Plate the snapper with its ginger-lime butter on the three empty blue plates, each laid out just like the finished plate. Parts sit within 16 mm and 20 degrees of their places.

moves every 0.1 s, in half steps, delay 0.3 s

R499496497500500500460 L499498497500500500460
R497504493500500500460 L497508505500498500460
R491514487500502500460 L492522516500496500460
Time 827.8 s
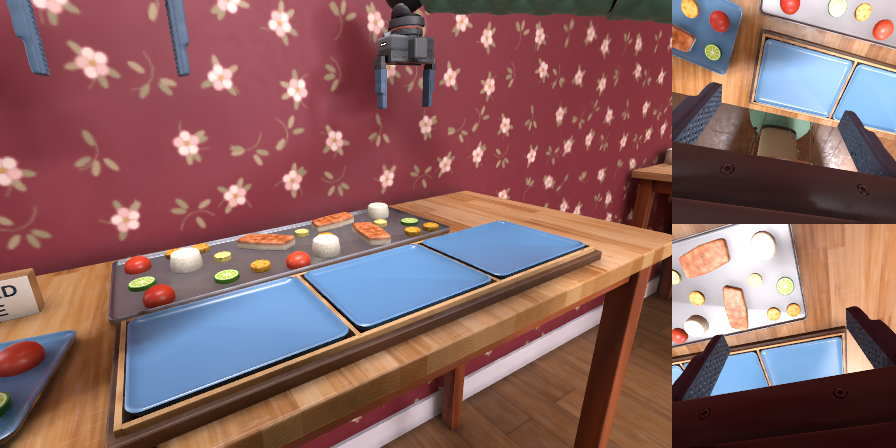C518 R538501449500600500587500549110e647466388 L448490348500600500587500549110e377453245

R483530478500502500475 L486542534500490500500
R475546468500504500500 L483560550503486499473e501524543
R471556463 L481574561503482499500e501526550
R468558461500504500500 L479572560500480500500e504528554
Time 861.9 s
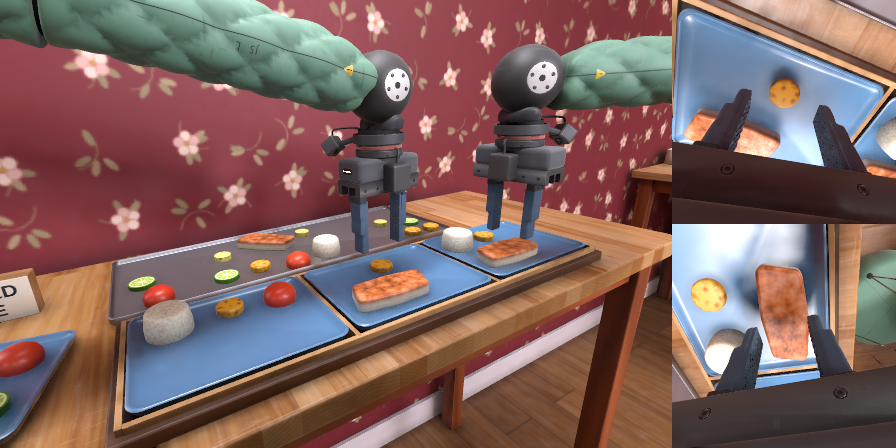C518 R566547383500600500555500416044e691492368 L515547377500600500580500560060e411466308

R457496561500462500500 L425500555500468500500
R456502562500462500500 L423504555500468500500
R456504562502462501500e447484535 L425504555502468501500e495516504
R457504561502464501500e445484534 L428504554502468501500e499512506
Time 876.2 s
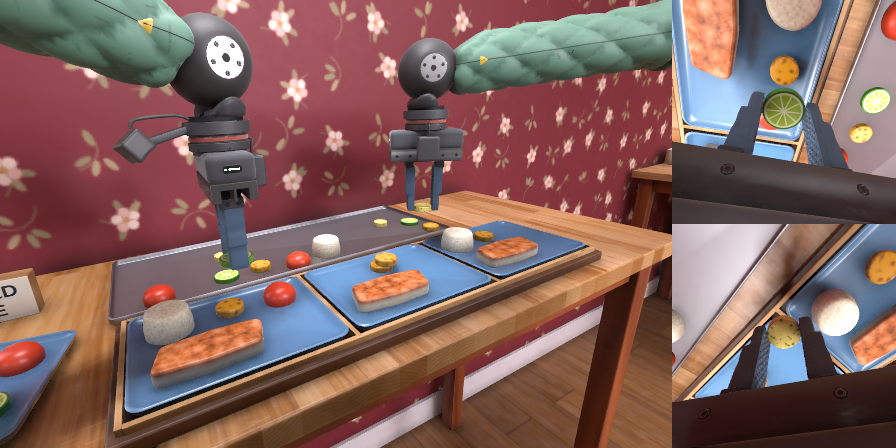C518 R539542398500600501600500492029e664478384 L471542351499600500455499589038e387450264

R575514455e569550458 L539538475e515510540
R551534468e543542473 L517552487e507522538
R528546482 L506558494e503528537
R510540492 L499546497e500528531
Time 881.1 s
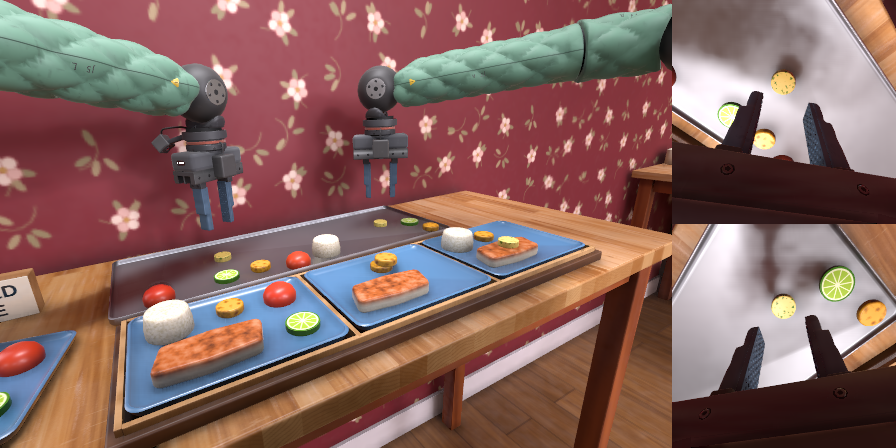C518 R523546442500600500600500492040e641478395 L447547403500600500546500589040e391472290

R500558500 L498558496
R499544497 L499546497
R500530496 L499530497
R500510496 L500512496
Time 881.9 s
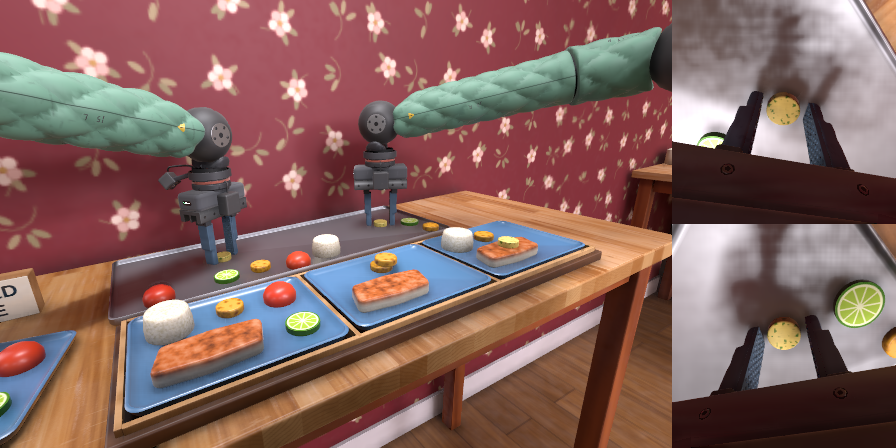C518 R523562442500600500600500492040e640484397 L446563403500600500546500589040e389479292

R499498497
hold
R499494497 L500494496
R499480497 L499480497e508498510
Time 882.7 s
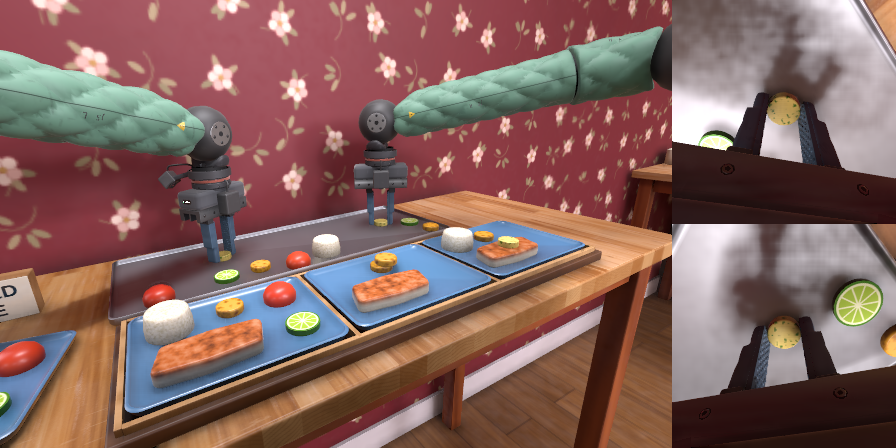C518 R523561442500600500600500492029e640483397 L446561403500600500546500589029e390478292

R499458497 L499460497
R498478499 L500478500
R498492499
L499498497
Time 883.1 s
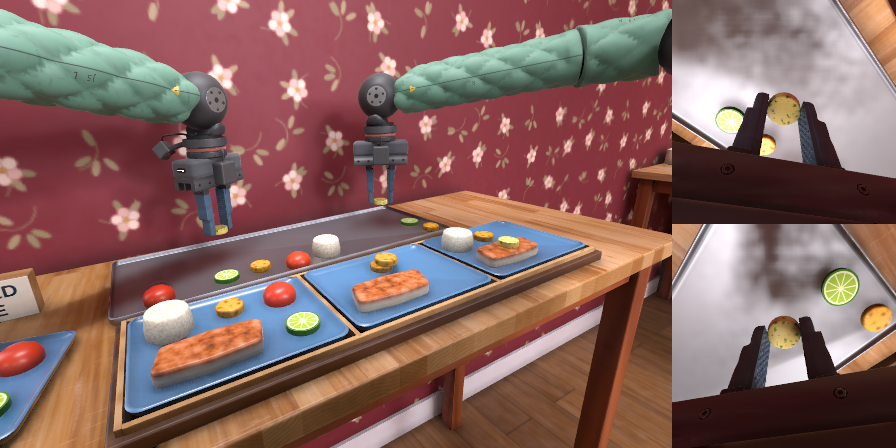C518 R524548442500600500600500492029e641479395 L446548403500600500546500589029e390472290

hold
hold
hold
hold
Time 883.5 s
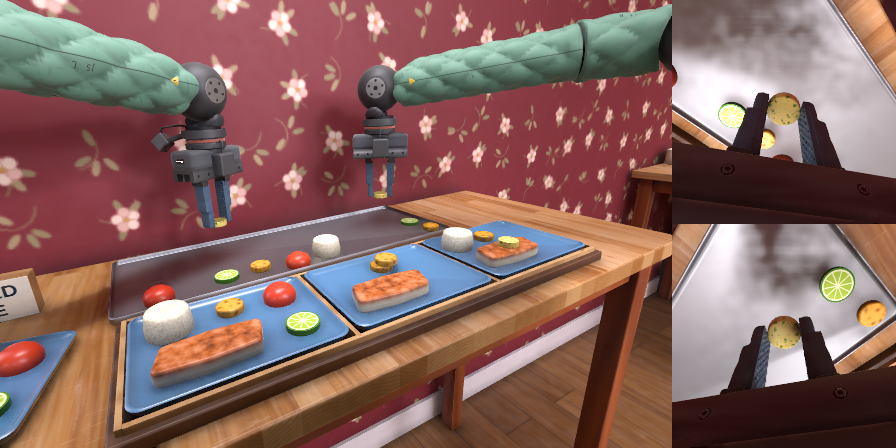C518 R523546443500600500600500492029e641478395 L446546403500600500546500589029e391471290

L498496496
hold
hold
hold
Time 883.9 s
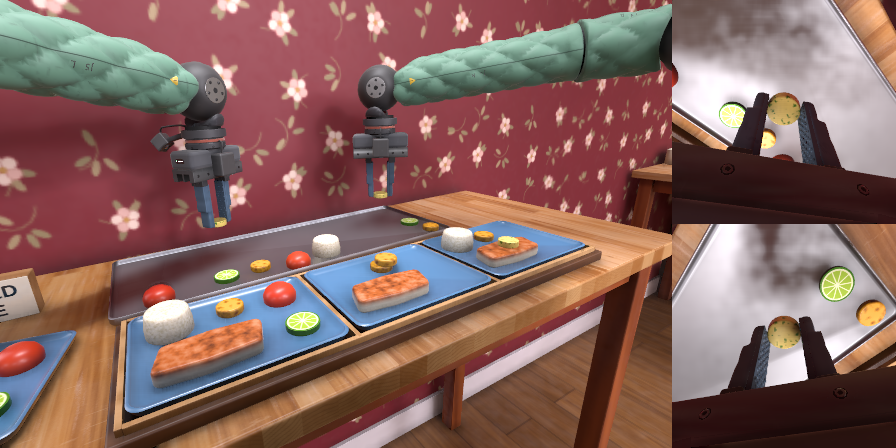C518 R523546442500600500600500492029e641478395 L446546403500600500546500589029e391471290

R499494476 L506496480501502498500
R498494451e496496500 L511494460501504498500
R494490423e499492497 L517492435500506500500
R492488403e502492497 L522490417500508500500
R492490396e501494498 L524490409500508500500
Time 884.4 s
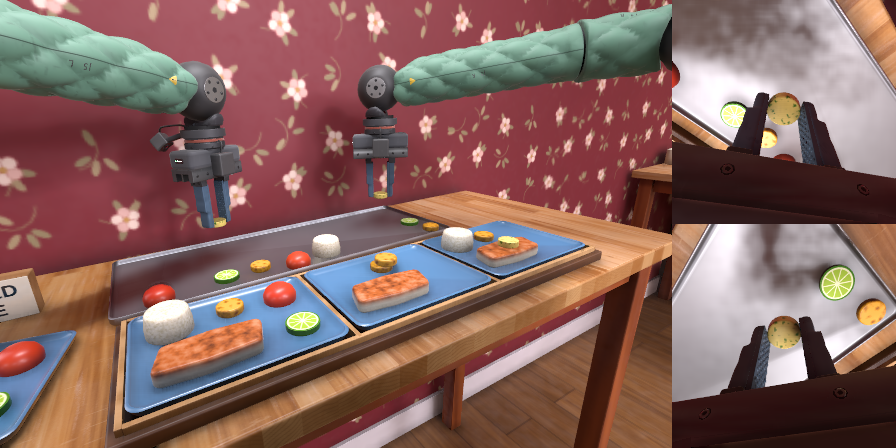C518 R523546441500600500600500492029e641478395 L447546401500600500546500589029e390471289

R492490396e498494499 L527492408500510500500
R492490396e494490499 L527492408500512500500
R494492397e491490499 L525492407498510499500
R492490396e487490501 L525490407498510499500
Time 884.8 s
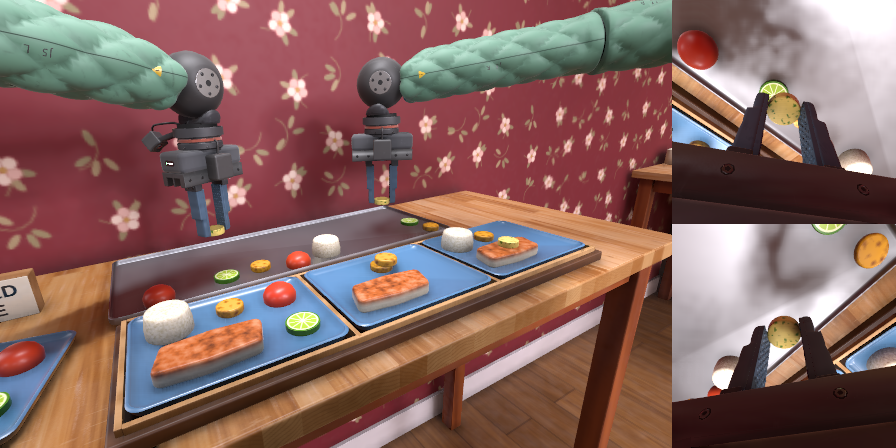C518 R522545422500600500600500492029e644475392 L451544385500600501551500586029e384468278

R492490396e483488501 L526490410498512499500
R493490394e480484502 L527490408500510500500e485498460
R493490391e475482503 L526492405500510500500e486498458
R491490393e469480504 L526492405498512499500e485500460
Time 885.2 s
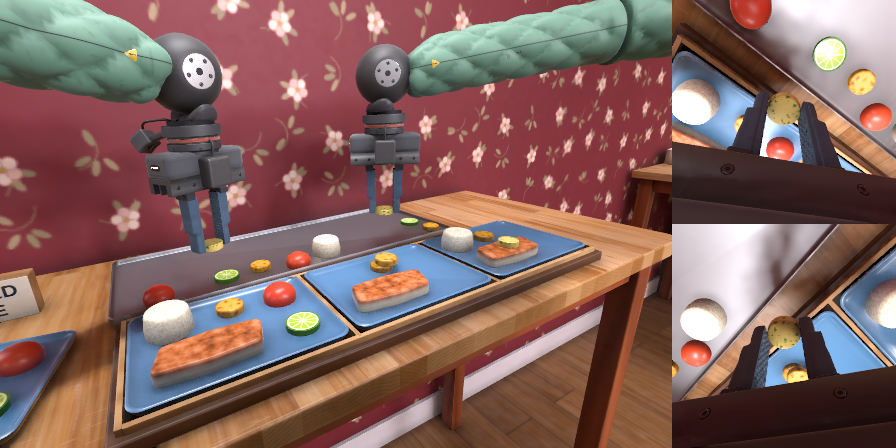C518 R520543399500600500600500492029e645472391 L457543365500600501558500582029e379466267

R490494395e465480504 L525494407498512499500e486504463
R491502402e461484506 L523506418498510499500e487508468
R493514410e460490508 L521520428498508499500
R496534439e464502513 L515534450500508500500
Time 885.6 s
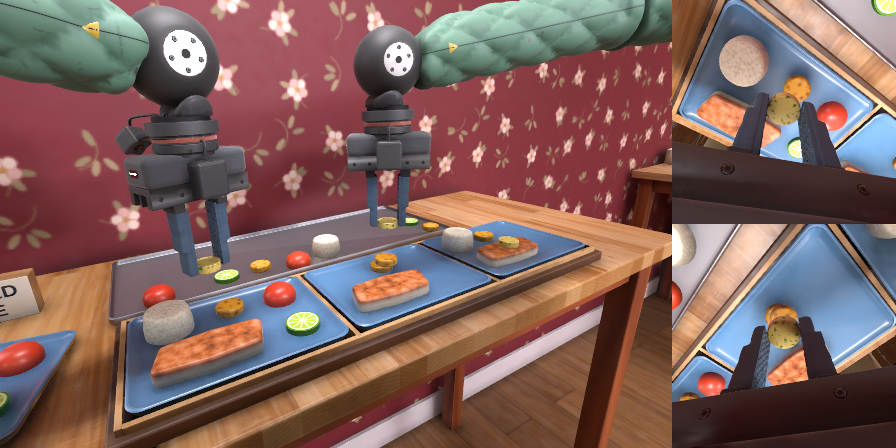C518 R518542376500600500600500492029e642467390 L462542344500600501565499576029e375465256

R499546468 L507544474500506500500
R501542487 L504540490
R500530496500500500507 L503528499500502500507
R502514497 L503512499
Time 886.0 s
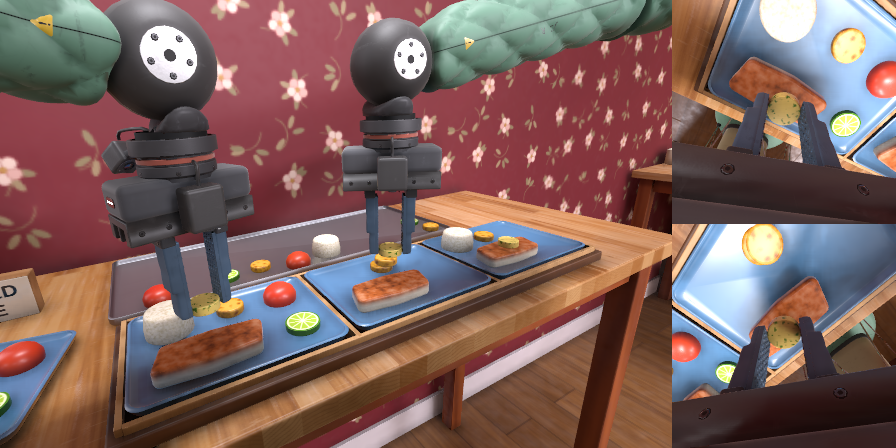C518 R516545357500600500600500492029e634463391 L466546329500600501570499571029e372466249

L502500497500500500500
hold
hold
hold
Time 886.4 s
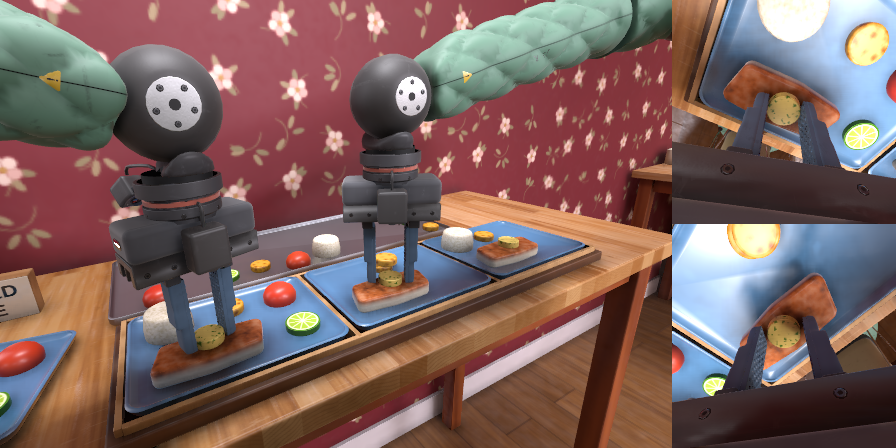C518 R516553356500600500600500492036e632466393 L467553328500600501571499570029e371470251

hold
hold
R501498498 L501498498
R503498499 L502500501
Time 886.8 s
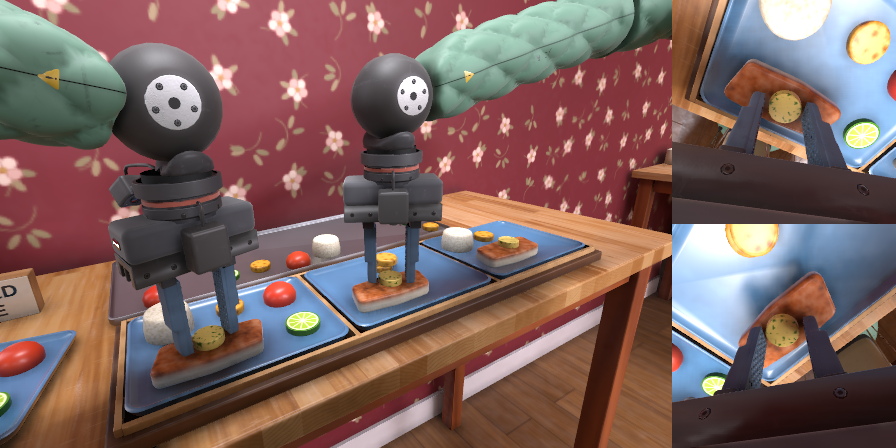C518 R516553356500600500600500492036e632466393 L467553328500600500571500570036e371470251

hold
hold
L501496498
hold
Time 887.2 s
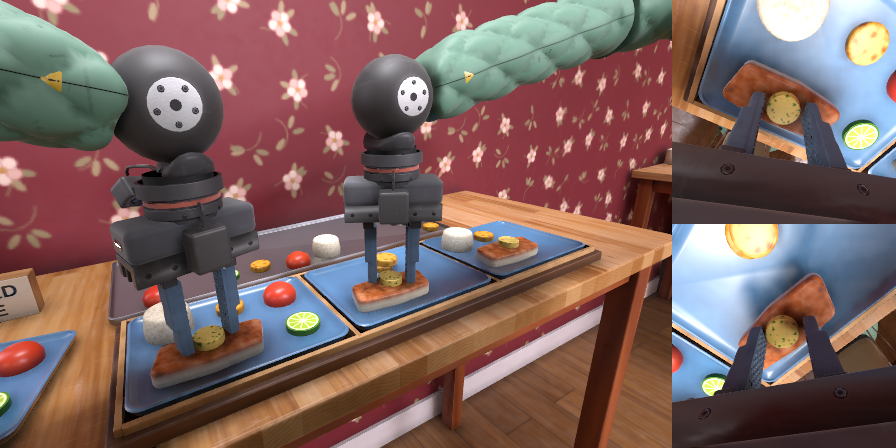C518 R516553356500600500600500492036e632466393 L467553328500600500571500570036e371470251

R499486497500500500517 L501486498500500500517
R498468499500498500500 L500468500
R492456509500496500500e499486494 L492456509
R478452524500492500500e489486495 L479452522e504488493
R460462541500488500500e472494504 L463462540e503494499
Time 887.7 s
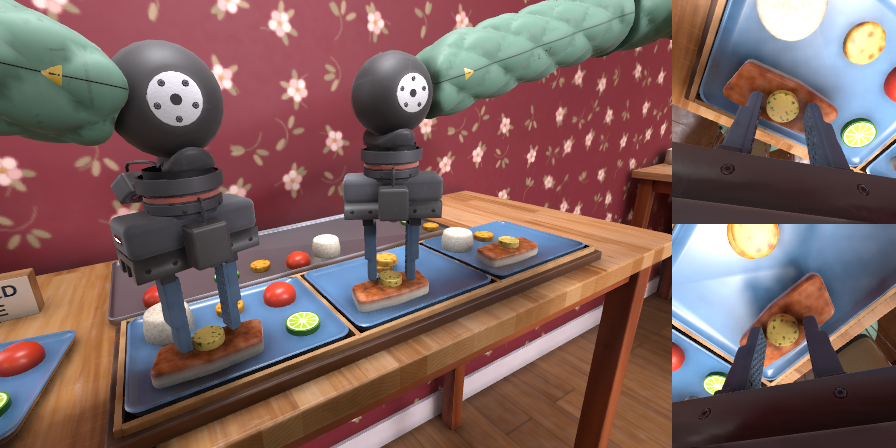C518 R516551356500600500600500492036e632466393 L467551329500600500571500570050e371469251

R444482555500486500500e455506515 L448482560e498510511
R435498566500484500500e445514520 L438500569e497520517
R433506569500482500500e441518519 L435508573e498522522
R437508567502484501500e441520519 L439506570e500522526
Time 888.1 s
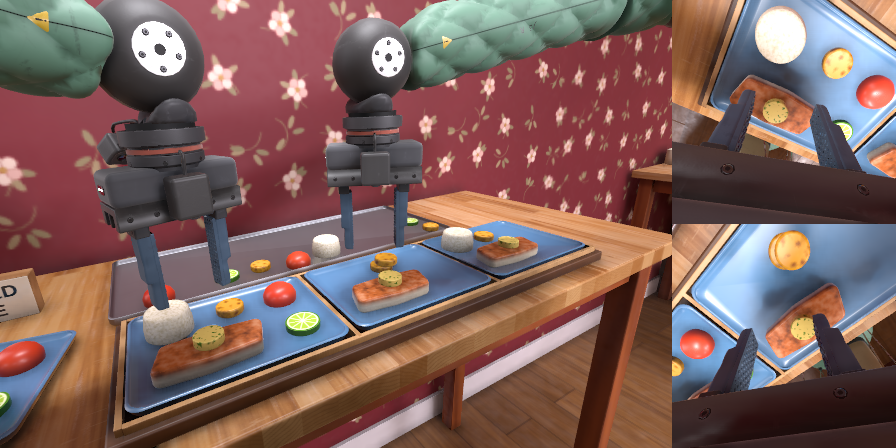C518 R510543363500600500600500499053e631463392 L461543336500600500571500570053e372466249

R437506567502484501500e439520518 L440504569e501522529
R438506565502484501500e437522517 L441506567e501520532
R442506558502486501500e443522516 L446508560e504518531
R454506547502488501500e450520511 L458506549
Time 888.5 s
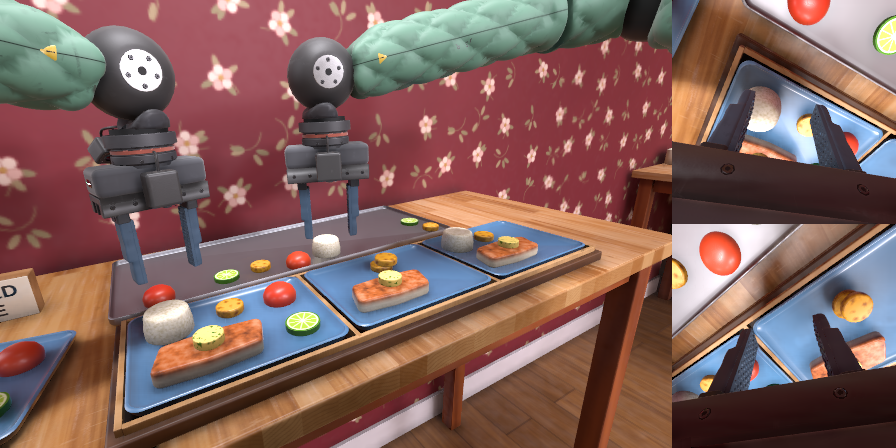C518 R495545379501600500599499512053e620465396 L447545352501600500571500570053e372470252

R470502533502492501500e464516508 L472502534
R484498518 L484498518
hold
L503496499
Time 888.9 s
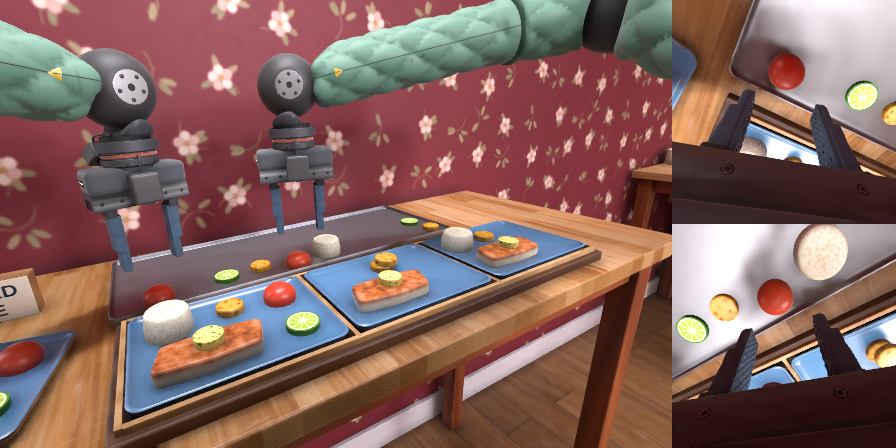C518 R484547391501600500598499522053e609468398 L436547365501600500571500570053e372473257

R501498498
hold
L501498498
R503500499 L501500498
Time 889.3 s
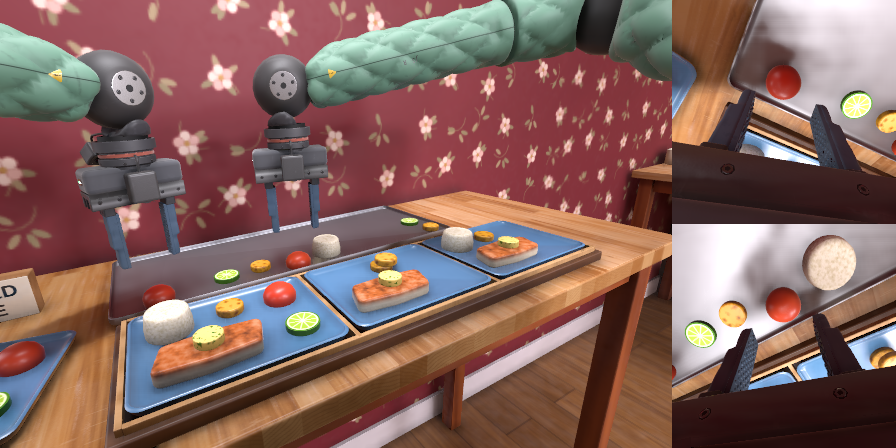C518 R482546393500600500597500522053e607469399 L435547367500600500571500570053e372473258

R504516498 L502516497
R504536498 L502536497
R503554499 L503554499
R502560501e483534513 L503560499
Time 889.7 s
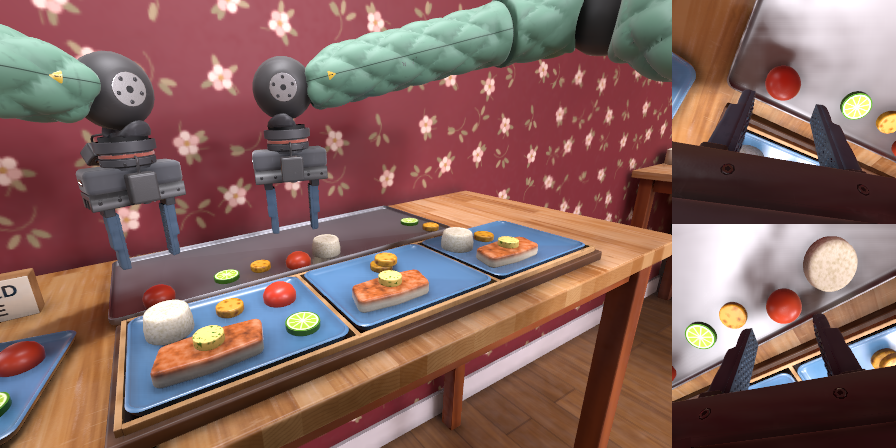C518 R482547393500600500597500522053e606469399 L434547367500600500571500570053e372473258

R503550499e485526509 L501550498
R502528497 L501528498
R503512495 L502510497
R502502497 L502500497
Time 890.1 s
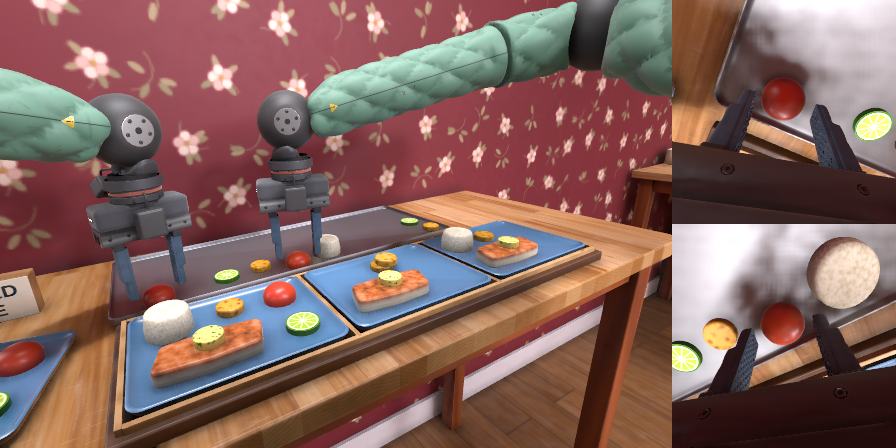C518 R482560393501600500597499522053e605474401 L435560367500600500571500570053e371479260

hold
R500498500500498500485 L503498499500500500485
hold
hold
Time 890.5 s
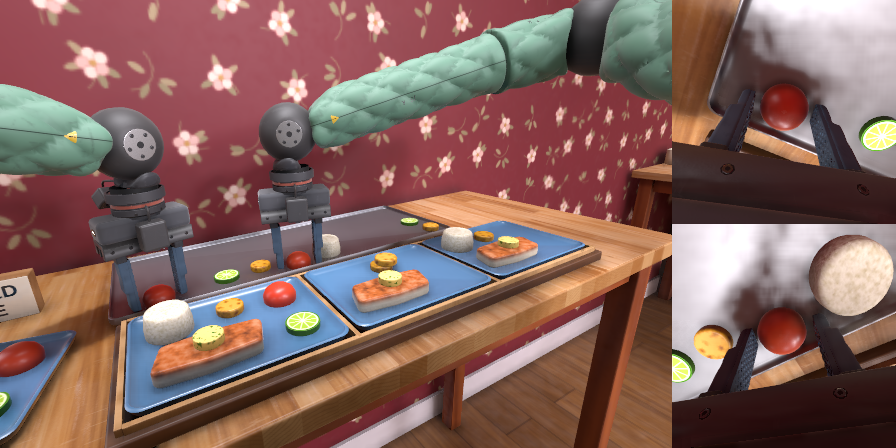C518 R483562393500600500597500522053e605476401 L435562366500600500571500570053e371481260

hold
R504492498 L501494498
R503478499 L501480498e507492511
R501462498 L501462498
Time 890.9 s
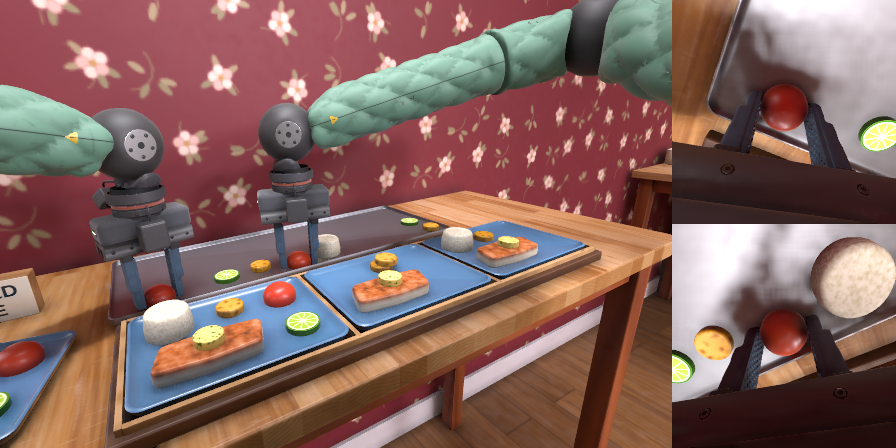C518 R482563393500600500597500523041e605476401 L435563367500600500571500570041e371481260

R501442498 L503440499
R501432498 L501430498
R503442499e497482493 L501442498
R503460499e496488495 L503458499
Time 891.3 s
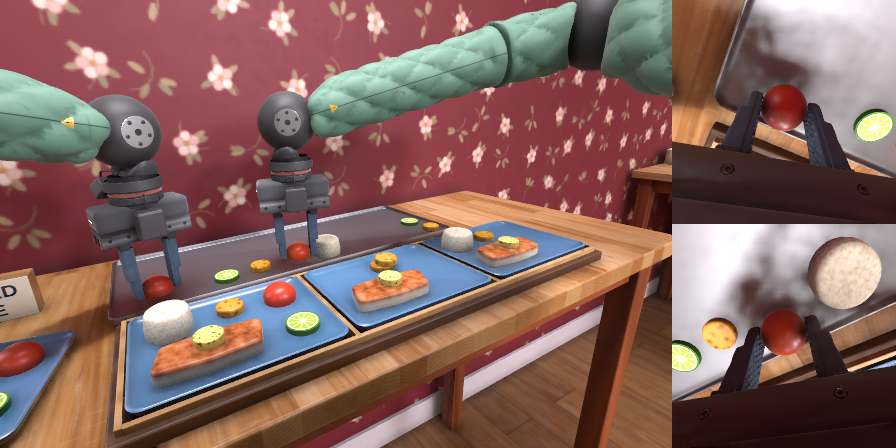C518 R482557393500600500597500523040e605474401 L435557367500600500571500570040e371478259

R501478498e493500500 L503478499
R500490500e491506504
Re492508505
hold
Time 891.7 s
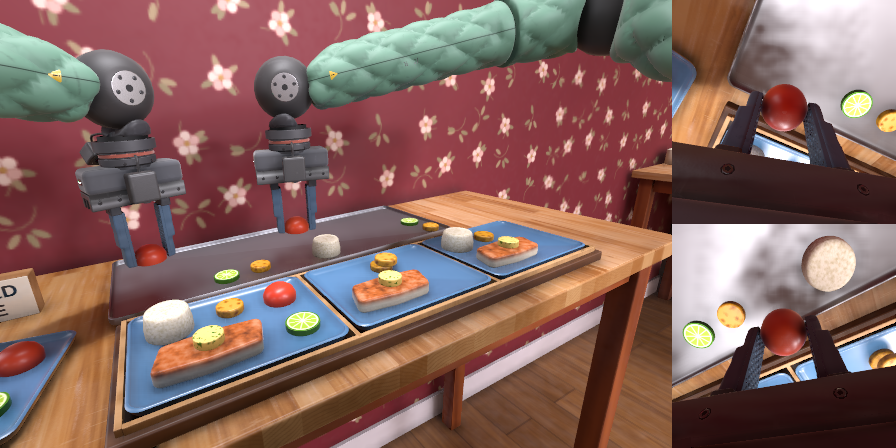C518 R483546393500600500597500523040e607469399 L435546367500600501571499570040e372474258

hold
hold
R504496498
L504496498
hold
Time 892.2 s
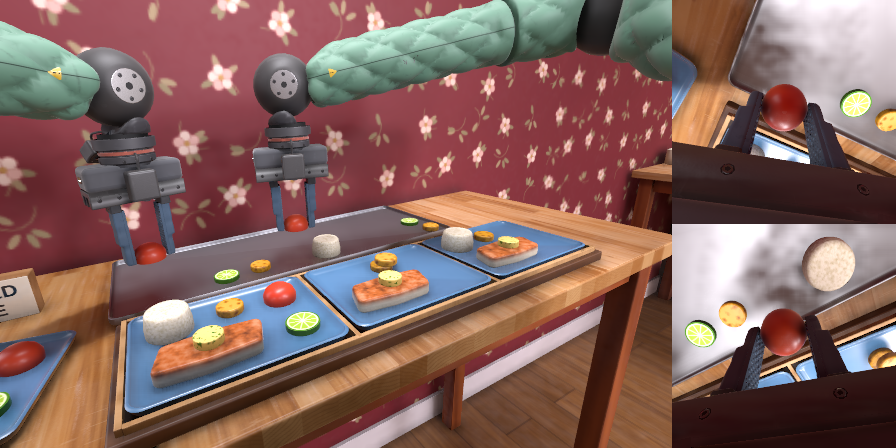C518 R482546393500600500597500523040e607469399 L435546367500600500571500570040e372474257

hold
hold
R519496503500504500500 L519496503500504500500
R543494506500508500500 L541494507500510500500
R571492511499512502500e560508498 L568492512499520502500e524492553
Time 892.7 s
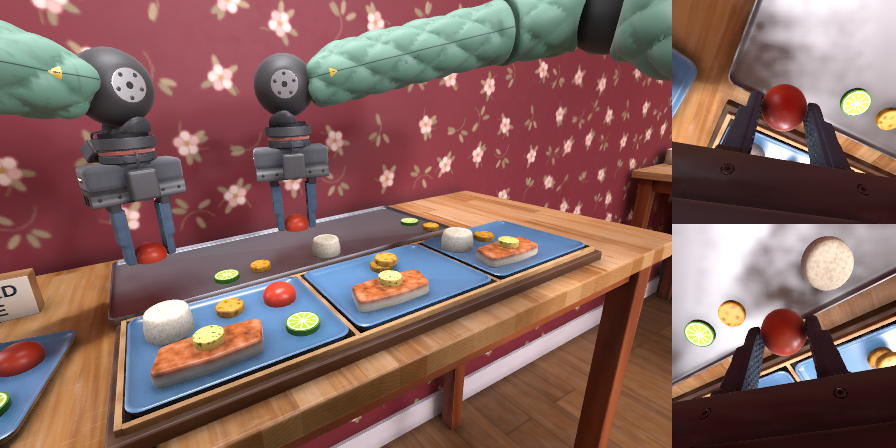C518 R483546393500600500597500523040e607469399 L435546366500600500571500570040e372473257

R590492514499516502500e578510492 L588490515499528502500e532490565
R598492517500518500500e585514489 L598490517500534500500e534496571
R598492517500520500500e586516488 L598492517501536498500e535502572
R594492516500522500500e585518485 L595492515500536500500e537502573
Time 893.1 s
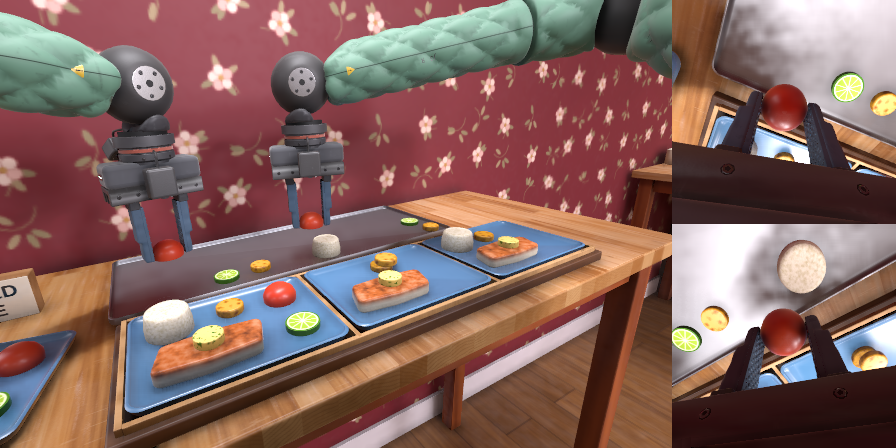C518 R491545394500600500598500518040e616469398 L443546368500600500577500564040e375472263

R596492516501522498500e585520480 L595494515500538500500e541502573
R596492516499522497500e585524478 L595492515501538498500e544504573
R596490516500522500500e585526473 L596490516501538498500e547506572
R595490515500520500500e585528470 L594492516500536500500e550506571
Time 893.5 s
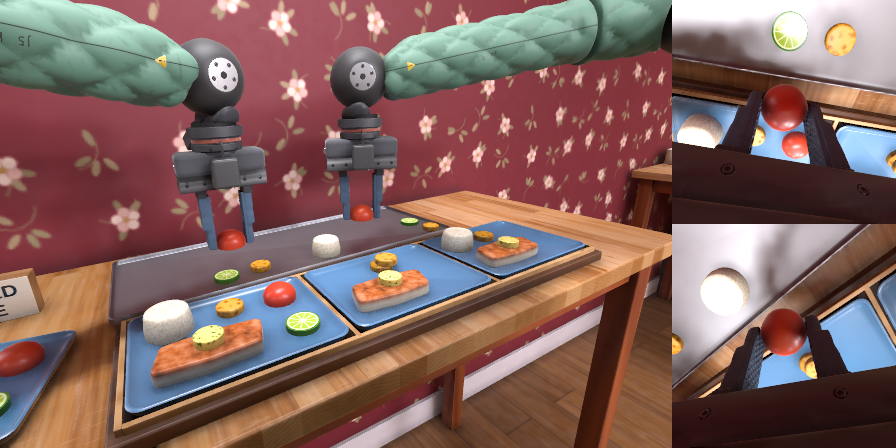C518 R513544398499600500600501502040e638471393 L464544372500600500591500541040e383469277

R595492515501522498500e580532470 L592492515500536500500e552508571
R596492516501522498500e581534466 L595492515501538498500e554510572
R596490516498522499500e578536462 L595492515501538498500e558510569
R596490516498522499500e575540460 L595492515500536500500e561510569
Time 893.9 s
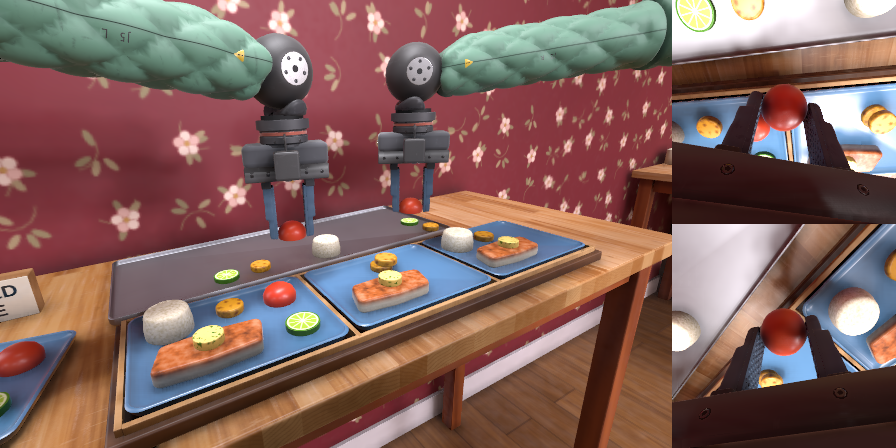C518 R534543402499600500599501486040e659477386 L486543375500600500599500514040e393468291

R596492516501522498500e573546459 L595492515500536500500e563514568
R596494516501520498500e569548458 L595494515501538498500e567514566
R590502514500520500500e563546457 L588502515501534498500
R572518510500518500500e547544466 L572520510500528500500
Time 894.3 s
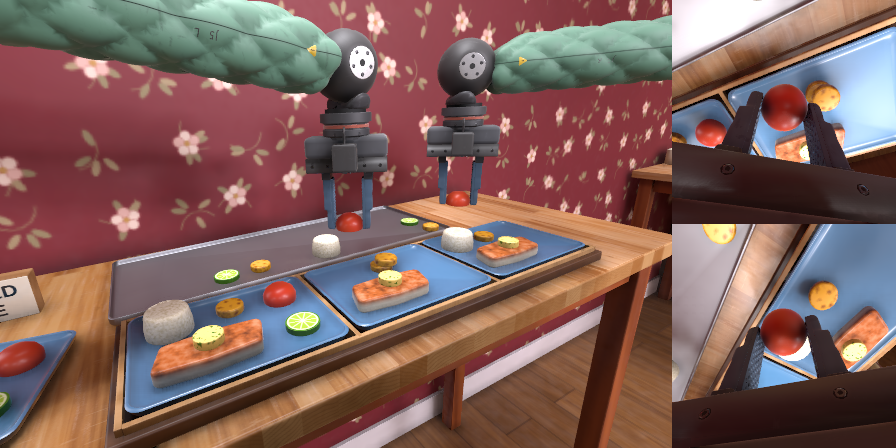C518 R556542406500600499595500469040e679485376 L507542379500600500599500485040e406468305

R552538507501514498500 L552540507500522500500
R528552504501508498500 L527554503501514498500
R507556500 L507558500501506498500
R499546497 L499546497
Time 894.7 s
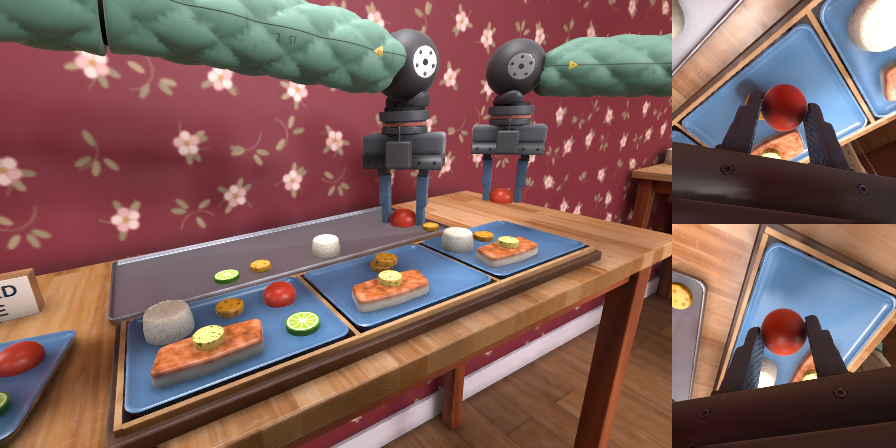C518 R576544409499600500589501455040e694496366 L526543382500600499592500460040e419470317

R500530496500500500509 L500530496502500501509
R500512496 L500512496
hold
L498496499
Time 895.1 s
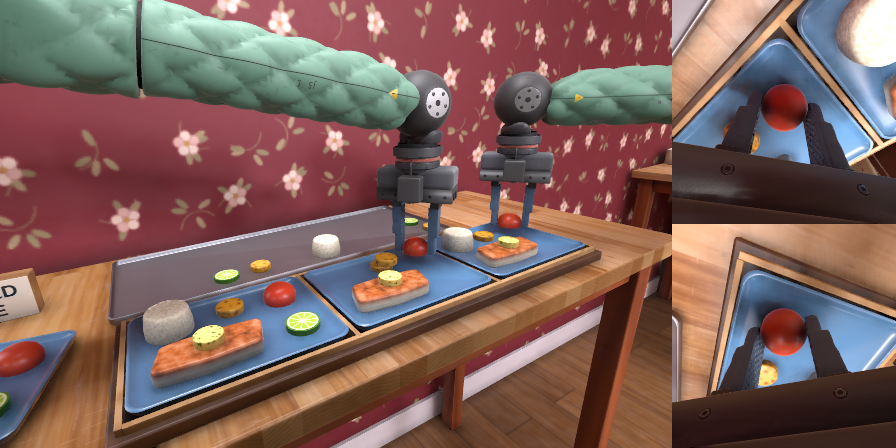C518 R579556410500600500588500452040e697501364 L530556383501600499589499454040e421478321

hold
hold
hold
hold
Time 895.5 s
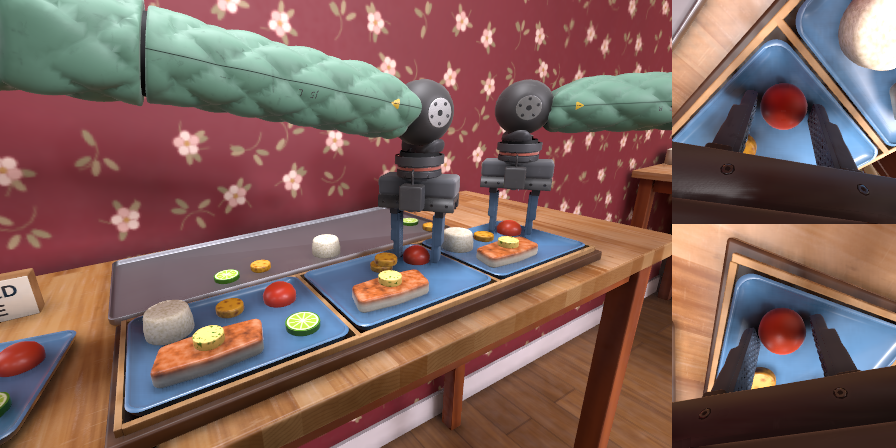C518 R580558410500600500588500452049e697502363 L530558383500600500589500454049e422478322

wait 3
R497496498 L498498496
hold
R498496496
L499496497
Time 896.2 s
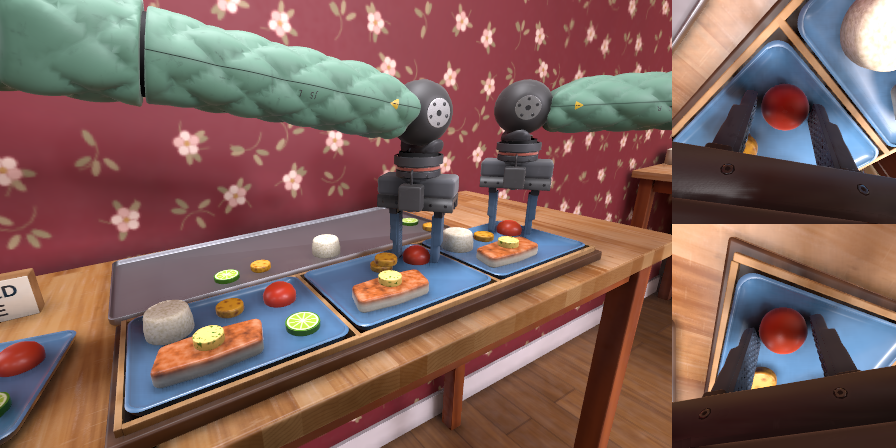C518 R580558410500600500588500452049e697502364 L530558383500600500589500454049e422478322

hold
R499484497 L499484497
R499464497 L499462497
R498442499 L492442502500498500513e503482495
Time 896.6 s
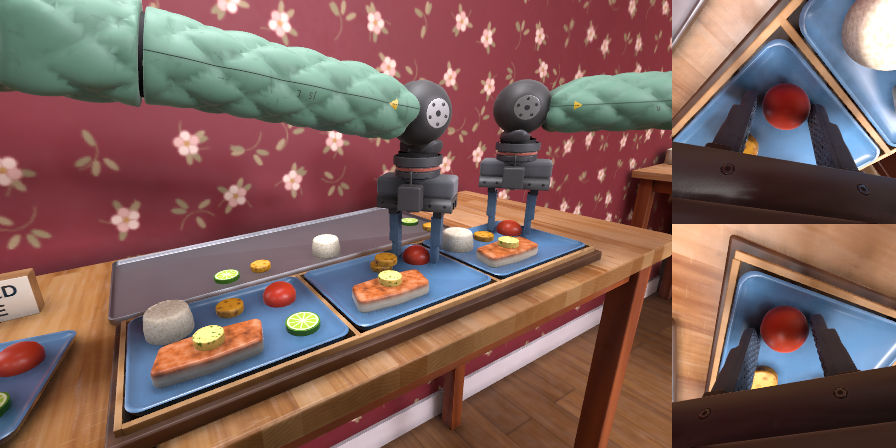C518 R579558410500600500588500452049e697502364 L530558383500600500589500454049e421478322

R497430498e490474505 L481432507500496500500e499476490
R498428496 L461442520500490500500e490484486
R497426498 L432466537500482500500e477500483
R497434501 L414492547500478500500e472514485
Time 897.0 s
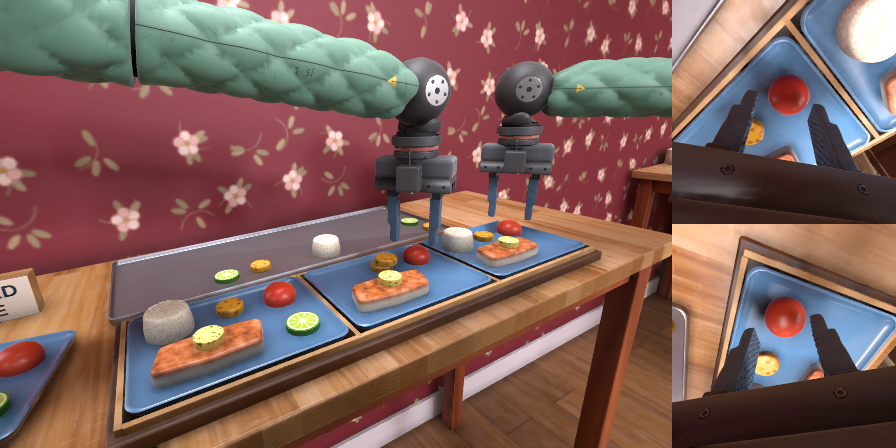C518 R579549410500600500588500452049e696500364 L529549384500600500589500455054e421475320

R497444501 L408506553500478500500e472520487
R499454497 L408510553500476500500e475524491
R500468496 L414510550500478500500e480524494
R500480496 L427506541502482501500e488518497
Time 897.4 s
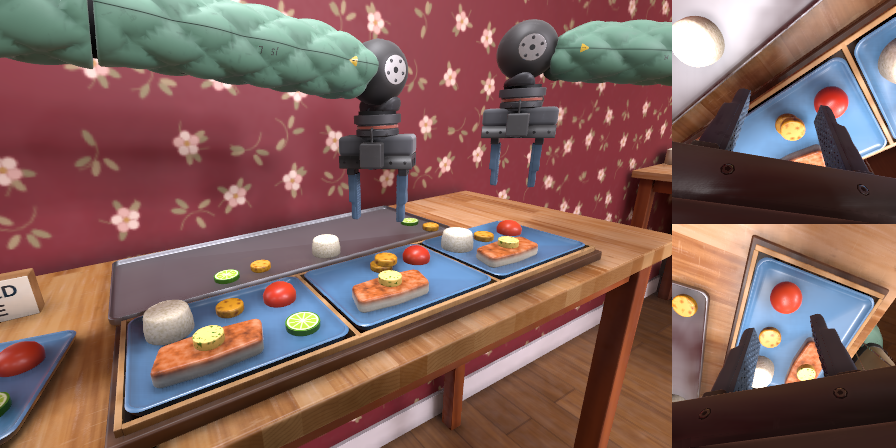C518 R579534410500600500588500452049e695495364 L514543393500600500595500468062e416473315

L450504527502488501500
L470502514
L488500504500498500500
hold
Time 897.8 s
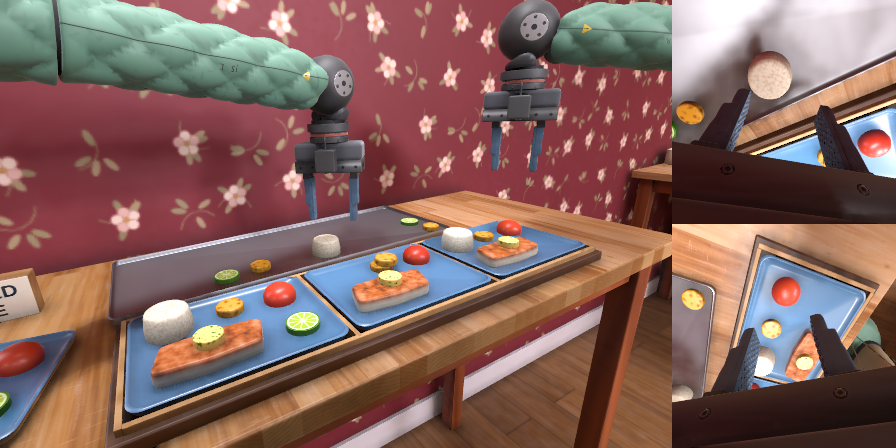C518 R579529410500600500588500452049e695493364 L497546403500600500598500482062e410476312

L499496497
hold
L499506497
L500524496
L499540494
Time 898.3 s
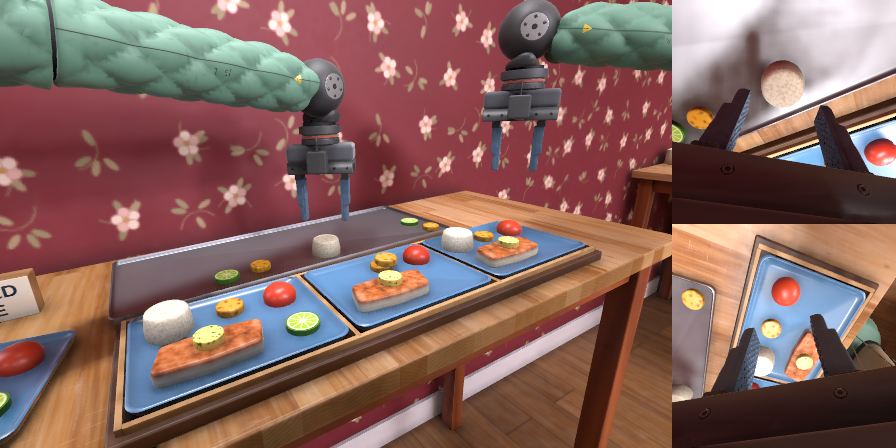C518 R579529410500600500588500452049e695493364 L494547405500600500599500484062e409477312

L498550496
L499548497
R499496497 L499534497e508522514
L500518496
